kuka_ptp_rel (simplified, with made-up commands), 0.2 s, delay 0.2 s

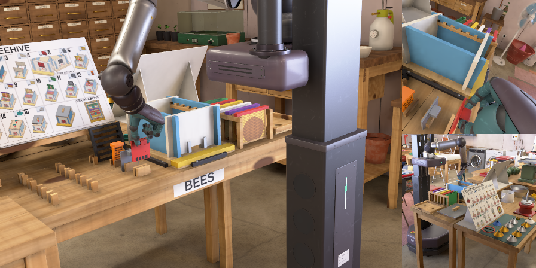R joints -22 78 48 103 98 -87 34, 336 242 106, 32 1 -95, 0 -100 -1, 7, tips 15 31 124, 15 62 125, 6 44 67, -10 40 59, -21 40 54. Torso joints 813. Base. Camera -789 969 501, 74 -62 -28, -65 -76 -5

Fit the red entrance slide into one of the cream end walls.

PTP_REL {A1 5.57, A2 -6.21, A3 2.81, A4 7.08, A5 1.75, A6 -0.11, A7 -0.42}
GRIP(0.0)
SET_middle({middle_x 0.1, middle_y 1.0, middle_z -0.7})
SET_ring({ring_x -0.9, ring_y 0.8, ring_z -0.7})
